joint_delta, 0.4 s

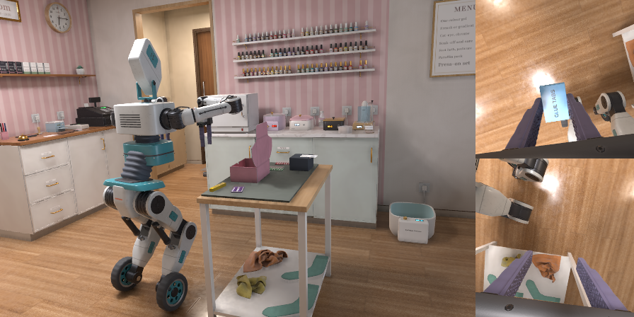R joints 103 45 -90 122 -77 93 -26, 364 -161 155, 0 0 -100, 98 22 0, 82. L joints 88 52 -72 120 98 -105 68, 381 214 163, 0 0 -100, 0 -100 0, 44. Torso joints 236. Base. Camera -1328 -1574 496, 80 56 -20, 56 -82 -5

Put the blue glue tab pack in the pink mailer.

R499500500499500500499500 L500498500498499500501498 B539495364
